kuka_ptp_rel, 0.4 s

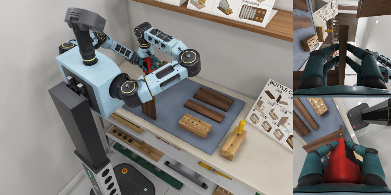R joints 106 31 -85 118 108 -94 -69, 350 -50 440, 1 0 -100, -93 38 -1, 16, tips 21 -15 128, 19 17 129, -19 17 129, -19 -17 129. L joints 77 26 -132 60 -135 -69 38, 533 30 281, 7 -100 6, 2 6 100, 9, tips 19 13 130, 19 -12 130, -19 -13 130, -19 12 130. Torso joints 929. Base. Camera -395 -849 1291, 47 53 -71, 69 -72 -8

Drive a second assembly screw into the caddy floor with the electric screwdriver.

R: PTP_REL {A1 -0.85, A2 0.29, A3 -0.57, A4 -0.78, A5 -0.38, A6 0.01, A7 -1.19}
R: GRIP(0.8)
L: GRIP(0.0)
